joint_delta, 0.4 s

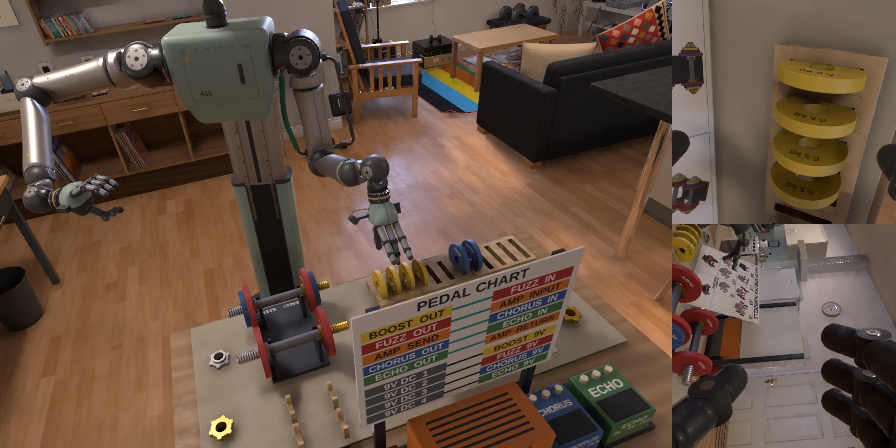R joints 36 85 -75 103 17 65 66, 440 -276 370, 18 98 4, -1 -4 100, 45, tips 0 -32 145, 23 31 146, 0 31 146, -23 31 147. L joints 1 3 22 113 32 -97 -34, 473 444 165, 32 10 -94, -89 -31 -34, 116, tips 0 68 145, 23 -103 129, 0 -66 147, -23 -103 129. Torso joints 922. Base. Camera 1453 372 980, -81 -5 -59, -1 100 -8

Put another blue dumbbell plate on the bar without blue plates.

R500500500500500500500501t500500500i500500500m500500500 L560465702445456518329501t500500500i500500500m500500500r500501500 B500500500
